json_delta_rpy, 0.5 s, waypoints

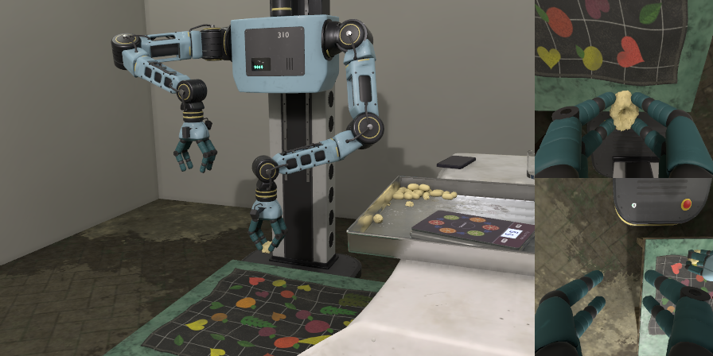R 321 -171 296, 0 0 -100, 0 100 0, 48, tips 19 -32 131, 19 32 131, -19 32 131, -19 -32 131. L 335 63 87, -1 1 -100, 0 -100 -1, 17, tips 19 16 131, 19 -17 131, -19 -17 131, -19 17 131. Camera 1650 680 619, -88 -41 -23, -42 91 -3

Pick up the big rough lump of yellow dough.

{"right": {"position": {"x": 0.0, "y": 0.8, "z": 0.1}, "rotation": {"roll": -0.1, "pitch": 0.1, "yaw": 0.0}, "thumb": {"thumb_x": 0.0, "thumb_y": -0.2, "thumb_z": 0.0}, "index": {"index_x": 0.0, "index_y": -0.5, "index_z": 0.3}, "middle": {"middle_x": 0.0, "middle_y": -0.5, "middle_z": 0.3}, "ring": {"ring_x": 0.0, "ring_y": 0.5, "ring_z": 0.3}}, "left": {"position": {"x": -15.3, "y": -25.0, "z": -54.6}, "rotation": {"roll": -0.3, "pitch": -0.3, "yaw": 0.0}, "thumb": {"thumb_x": 0.0, "thumb_y": -0.2, "thumb_z": -0.2}, "index": {"index_x": 0.0, "index_y": 0.9, "index_z": -0.2}, "middle": {"middle_x": 0.0, "middle_y": 1.1, "middle_z": 0.3}, "ring": {"ring_x": 0.0, "ring_y": -0.7, "ring_z": -0.1}}}
